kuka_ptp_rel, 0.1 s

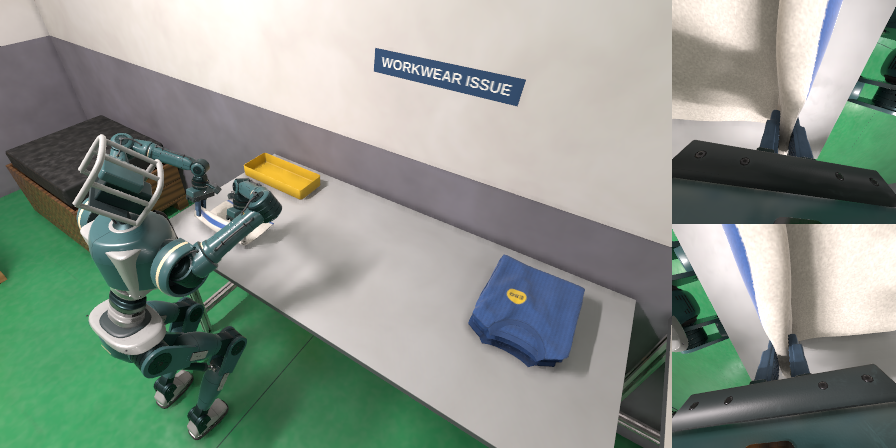R joints 118 23 -120 101 129 -77 -27, 380 -82 863, -29 -1 -96, 96 -1 -29, 14. L joints 119 37 -121 108 122 -80 -31, 378 156 862, -27 0 -96, -96 -1 27, 13. Torso joints 259. Base. Camera -340 -1067 1923, 62 43 -66, 58 -82 0

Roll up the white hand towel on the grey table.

R: PTP_REL {A1 -0.76, A2 -0.19, A3 0.19, A4 -0.89, A5 1.58, A6 -1.36, A7 -0.72}
R: GRIP(11.5)
L: PTP_REL {A1 -0.64, A2 -0.35, A3 0.07, A4 -1.05, A5 1.70, A6 -1.40, A7 -0.78}
L: GRIP(7.6)
